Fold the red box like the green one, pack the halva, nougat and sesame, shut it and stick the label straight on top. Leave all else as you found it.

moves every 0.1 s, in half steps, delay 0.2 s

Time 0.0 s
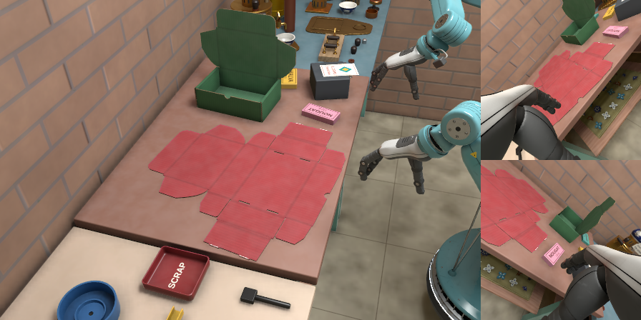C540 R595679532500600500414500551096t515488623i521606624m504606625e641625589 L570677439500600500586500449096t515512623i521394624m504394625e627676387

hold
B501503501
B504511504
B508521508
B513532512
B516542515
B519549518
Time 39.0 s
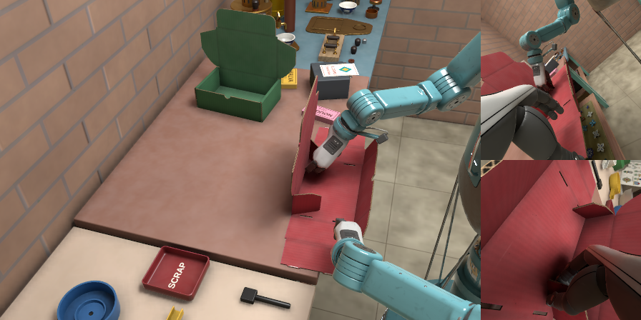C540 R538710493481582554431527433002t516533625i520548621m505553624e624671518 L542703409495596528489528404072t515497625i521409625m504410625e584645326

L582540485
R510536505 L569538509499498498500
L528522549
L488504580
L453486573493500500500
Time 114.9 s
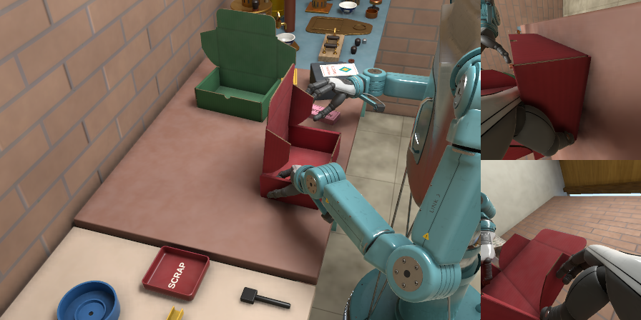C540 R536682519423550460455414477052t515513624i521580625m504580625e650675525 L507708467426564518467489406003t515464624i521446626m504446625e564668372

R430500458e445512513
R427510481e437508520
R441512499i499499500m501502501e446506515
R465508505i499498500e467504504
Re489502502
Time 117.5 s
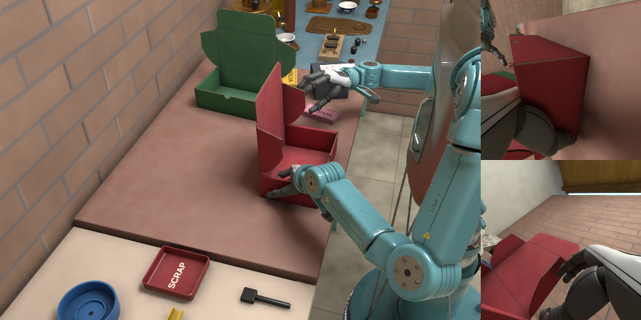C540 R535678525422550461456413478058t515510624i521584626m504584626e651672538 L507708467425564517469489406003t515465624i521447626m504447625e565669373

R509438485499520505500t500487499i500511499m500513500
R499442475500520504500i500506499
R484448463499520505500
R474454453500520507500e467480584
R469460449500520507500e439482596
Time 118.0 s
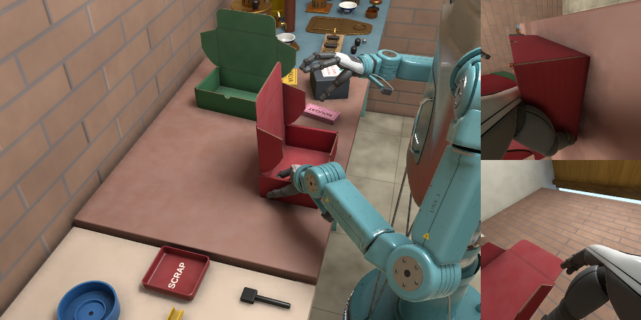C540 R538663522415547475456412486096t515488623i521605624m504606625e660668538 L507708467425564517468489406003t515465624i521447626m504447625e564669373

R468468452498520504500e428500555
R464470452498520504500e428526497
R456474454499520503500
R446484470500520504500
R438498491500520504500
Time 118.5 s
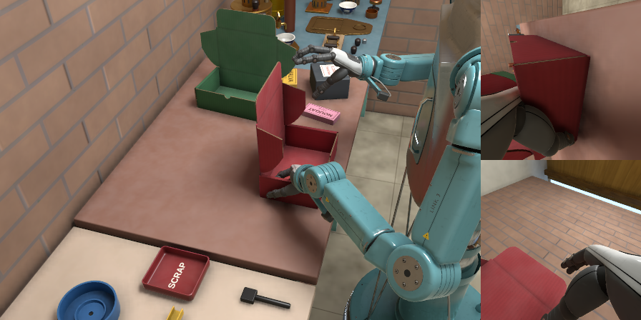C540 R531652510410542490459409495096t515488623i521606624m504606625e646667552 L507708467425564517468489406003t515465624i521447626m504447625e564669373

R434508507499520505500
R435514516499520505500
R454522514499514503500
R480530505
R511526495
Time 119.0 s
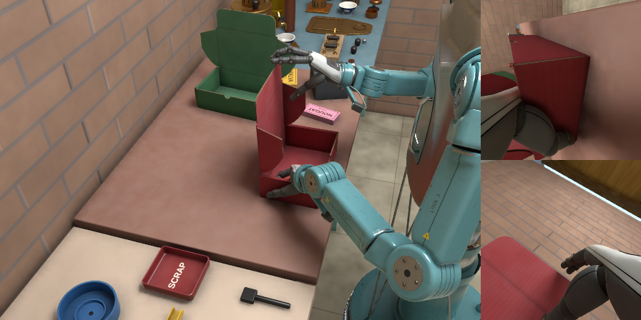C540 R515651508408538507462407503096t515488623i521606624m504606625e631675539 L507708467425564517468489406003t515465624i521447626m504447625e564669373

R537516487
R548512482e550498486
R550512481i500497501
R540516485i500495502
R528520488i500494502
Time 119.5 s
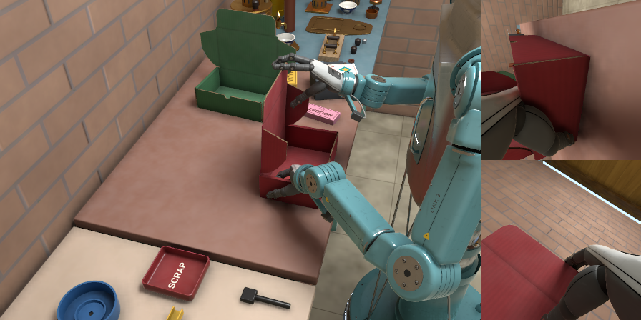C540 R518656507408537509463407504096t515488623i521609623m504606625e636676535 L507708467425564517468489406003t515465624i521447626m504447625e564669373

R523526491i499492503
R523534491i499490504
R523544491i499487505
R521554492i499483506
R511550495i499479508
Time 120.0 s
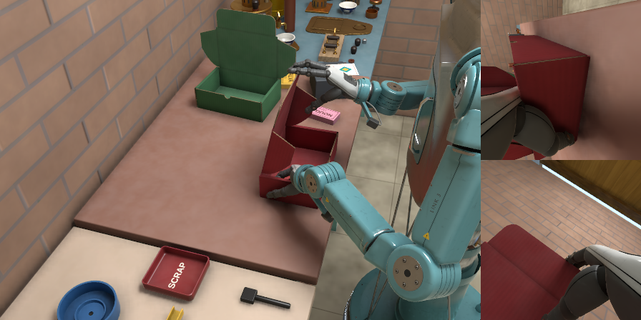C540 R528659504407536509464407504096t515488623i522616620m504606625e644675534 L507708467425564517468489406003t515465624i521447626m504447625e564669373

Ri499476509
R496516500i499480506
hold
Ri500492502
R497504502i500497501
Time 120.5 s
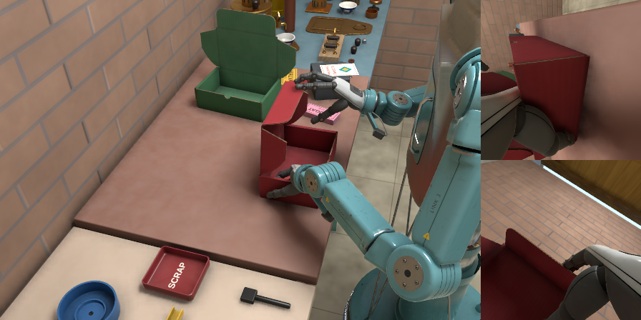C540 R531666502407537509464407503096t515488623i521600626m504607625e647674536 L507708467425564517469489406003t515465624i521447626m504447625e565669373

Ri500499500
Ri500500499
R498514504i500502499
R498532508i500505498
R490542511i500507498
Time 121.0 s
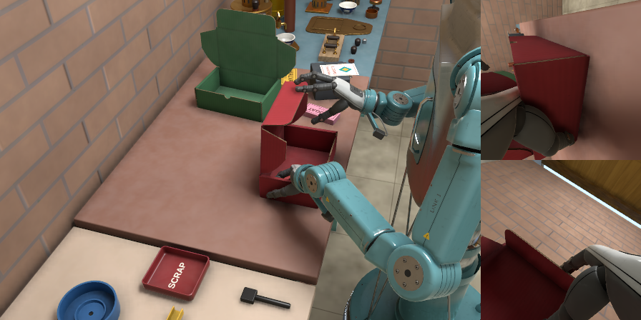C540 R531666502408537509463407503096t515488623i521596627m504607625e647674535 L507708467425564517469489406003t515465624i521447626m504447625e565669373

R478544511i500507498
R469538510i499505498
R465532507i499502499
R471522506
R483514503m501497501
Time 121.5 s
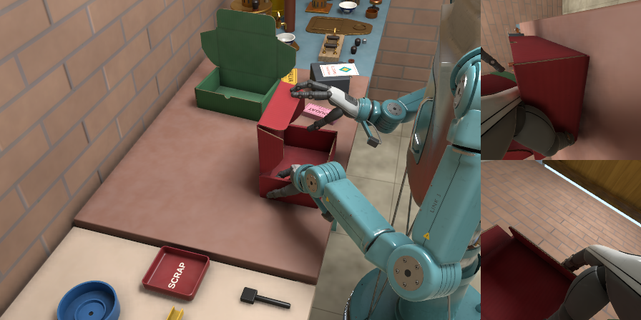C540 R528674504407537509463407503096t515488623i522606624m504608625e643674538 L507708467425564517469489406003t515465624i521447626m504447625e565669373

Rm501496501
hold
R506494499m501495501 L500518496t502484494i499512495m501504498
R526476496m502495501 L500514496t500501500i500501500m500501500
R529456498 L500510496i500499500m500499500
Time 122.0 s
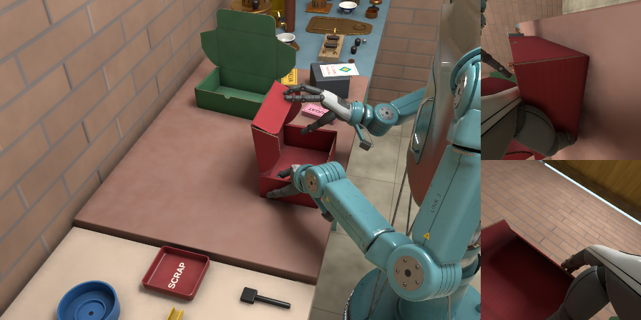C540 R525676505407537509464407504096t515488623i521606624m503609625e640675537 L507708467425564517469489406003t515465624i521447626m504447625e565669373

R514442508m501496500e522494501 L499504494t500501500i500499500m500498500
R490442518m500498500 L499500494t500501499i500498499m500498499e517502497
R469454522i500503499m499502500 L498496497t500502500i500498500m500497500
R469470519 L499492498t500507500i500488499m500491500
R483486510i500502499 L500490500t499513500i499485499m500486501
